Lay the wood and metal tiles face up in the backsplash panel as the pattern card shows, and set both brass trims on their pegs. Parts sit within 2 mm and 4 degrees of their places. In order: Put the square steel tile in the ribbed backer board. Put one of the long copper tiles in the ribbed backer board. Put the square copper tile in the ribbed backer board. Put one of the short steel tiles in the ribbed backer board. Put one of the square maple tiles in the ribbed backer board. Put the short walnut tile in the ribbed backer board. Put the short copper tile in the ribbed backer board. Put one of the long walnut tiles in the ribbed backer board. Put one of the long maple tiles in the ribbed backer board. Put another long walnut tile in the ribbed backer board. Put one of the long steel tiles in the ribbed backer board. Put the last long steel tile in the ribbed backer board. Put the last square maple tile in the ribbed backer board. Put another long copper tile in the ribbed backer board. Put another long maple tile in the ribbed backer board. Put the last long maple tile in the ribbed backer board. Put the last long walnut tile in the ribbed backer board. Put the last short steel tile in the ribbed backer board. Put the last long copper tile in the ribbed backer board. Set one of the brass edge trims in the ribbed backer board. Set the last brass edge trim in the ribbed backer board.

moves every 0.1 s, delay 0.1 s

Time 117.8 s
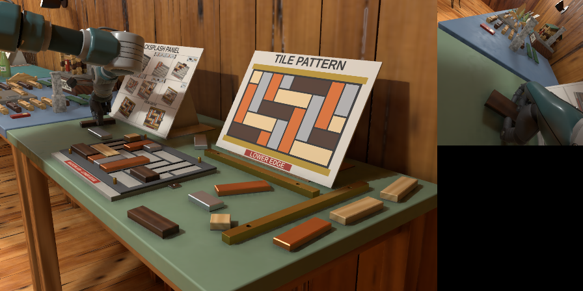C517 R393597630499600502454497589019t517523606i517570607m507544568r490540560l479540555e441527536

R499485499500499500500
R499474498501496500500m500500497r500501498l500501498
R500467494501490500500
R504464487502485501500
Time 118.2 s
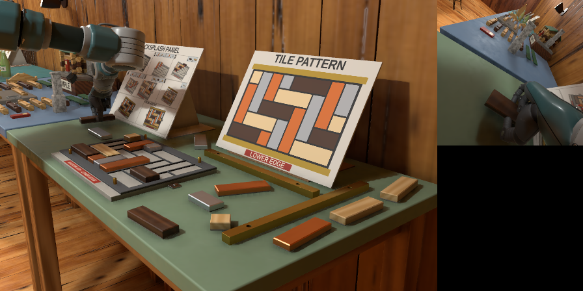C517 R394590629499600503451497587019t517523607i517569607m507544565r490541558l478541553e443522535

R508466477502482502500m500501498r500501499l500501498
R513474469502481502500
R516483463501481502500
R517492459501481502500r499501499
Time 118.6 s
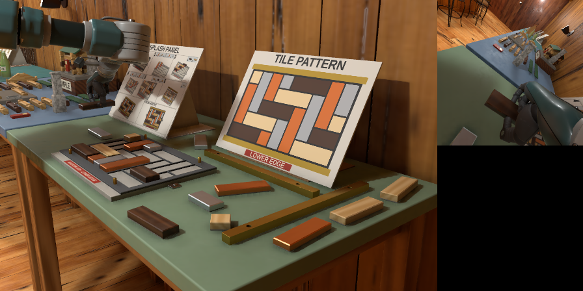C517 R398578620496600505431493572019t517523607i517569607m507545562r490542557l478542551e449520524

R518497458501480502500e510503468
R517500457501480502500e508503470
R518501457501480502500e507501470
R518501457500481502500
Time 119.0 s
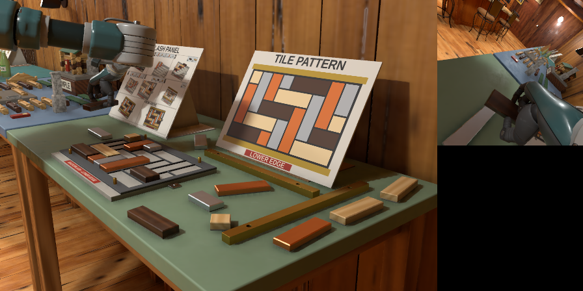C517 R406576603492599506414490551019t517523607i517569607m507545562r490543556l478542550e453521511

R518500458500481503500
R518501458500480503500
R518501458500480503500
R518501457500481502500
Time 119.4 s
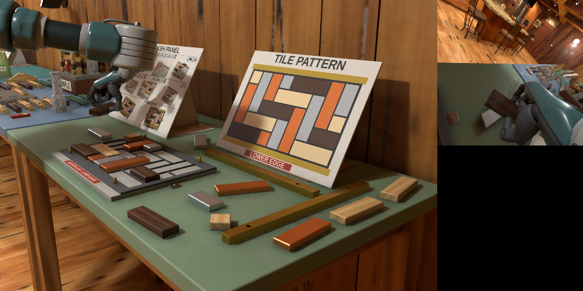C517 R414576586487599504404486525019t517523607i517569607m507545562r490543556l478542550e454521500

R518500457499481502500
R518500457499480502500
R518500458499480502500e501495485
R518501458499481503500e501494486
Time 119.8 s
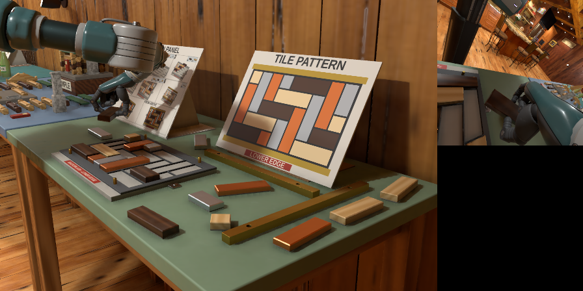C517 R421576569483599500402483499019t517523607i517569607m507545562r490543556l478542550e455520492

R518501458498481503500
R518500458498480502500
R518500458498480502500
R518502458498481502500
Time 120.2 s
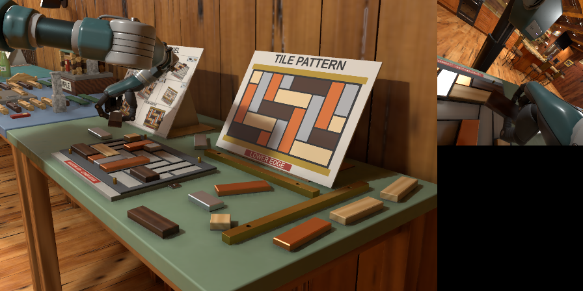C517 R429576552480598495406479473019t517523607i517569607m507545562r490543556l478542550e455518486

R518506459498481502500
R516512463498481501500
R512517471498483501500
R508519480498487501500
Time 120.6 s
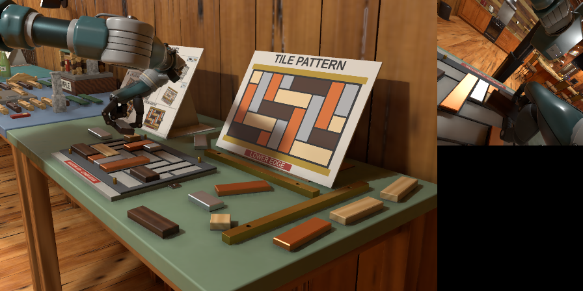C517 R436579537479597488417476450019t517523607i517569607m507545562r490543556l478542550e454518482

R503517489498491501500
R501512495499495500500
R499508498
R499504499500499499500
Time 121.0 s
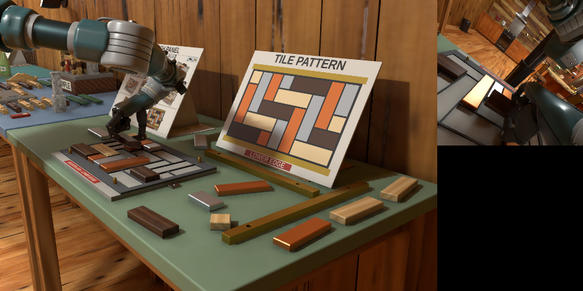C517 R438586533479596484424473441019t517523607i517569607m507545562r490543556l478542550e454520483

hold
hold
hold
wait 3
R498504500
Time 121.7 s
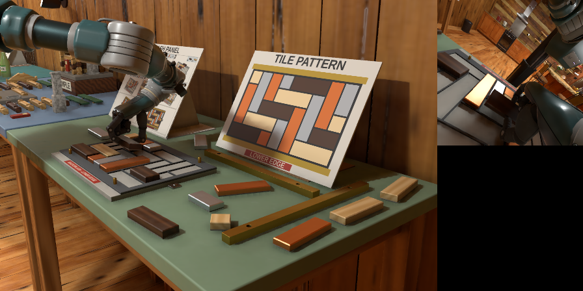C517 R438586533480596484424474441019t517523607i517569607m507545562r490543556l478542550e454520483

R498508501501499500500
R499511500e500502504
R499510500e500501504
R499508499e500502503
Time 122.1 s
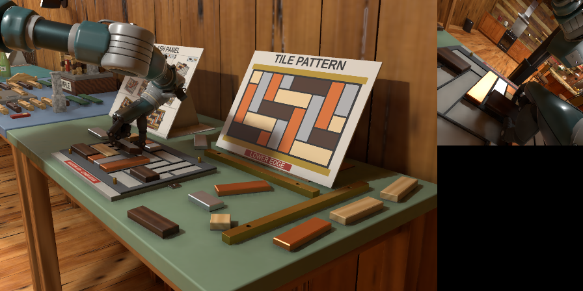C517 R438590533479597484424474440019t517523607i517569607m507545562r490543556l478542550e454520485

R499506500e500502503
R499504500
R499502500t500508497i502492497
Rt500502499i501497499
